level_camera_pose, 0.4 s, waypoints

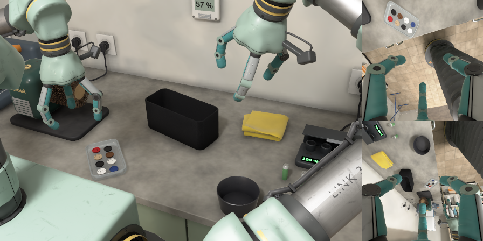R 96 350 676, -23 93 30, -93 -12 -34, 86, tips 0 -56 147, 42 24 147, -42 24 147. L -266 459 749, 2 100 0, 98 -2 -20, 86, tips 0 56 147, 42 -24 147, -42 -24 147. Camera 725, -3 55 84, 100 6 0
R524588419477593530407488466086t500500500i500500500m500500500 L434615437502600500598498480086t500500500i500500500m500500500

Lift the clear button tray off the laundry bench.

R522596417461579547433510427059t500516500i489494500m511494500 L430626450504600501600496496054t500484500i483509500m517509500
